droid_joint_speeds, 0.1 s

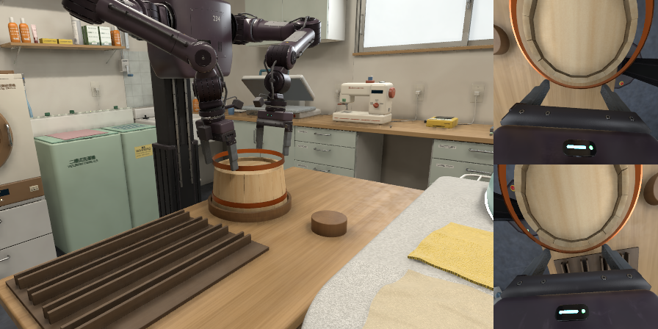R joints 97 59 -124 112 -56 -2 -126, 413 -244 160, 2 14 -99, 100 -9 0, 101. L joints 85 12 -107 90 -64 -3 -107, 432 -34 160, -1 -14 -99, -100 8 0, 101. Torso joints 865. Base. Camera 1082 -892 401, -64 72 -26, 75 66 -3

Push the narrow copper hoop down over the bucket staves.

[-0.04, -0.03, 0.00, -0.02, 0.03, -0.02, 0.01, 0.09, 0.00, 0.01, 0.00, 0.00, 0.00, 0.00, 0.00, 0.09, 0.000, 0.000, 0.000, 0.00]
